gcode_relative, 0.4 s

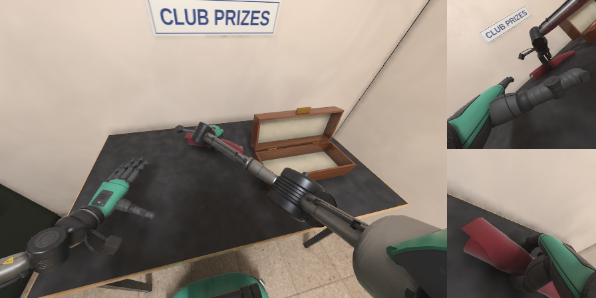R 680 -79 27, 19 -9 -98, 88 -44 21, 43, tips 15 17 124, 24 77 126, 6 73 125, -10 41 66, -21 39 60. L 438 200 64, 48 -19 -85, -79 31 -52, 96, tips 123 -8 35, 27 -143 96, 5 -153 102, -18 -145 97, -40 -123 85. Base. Camera 139 -17 519, 69 -16 -70, -19 -98 2

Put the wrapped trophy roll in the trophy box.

T1 G91 G1 X-0.8 Y0.3 Z-1.5 A0.0 B0.0 C0.0 S29.8
T1 M100 (thumb) 0.0 4.6 0.0
T1 M100 (index) 0.0 -7.3 0.0
T1 M100 (middle) 0.0 -5.8 0.1
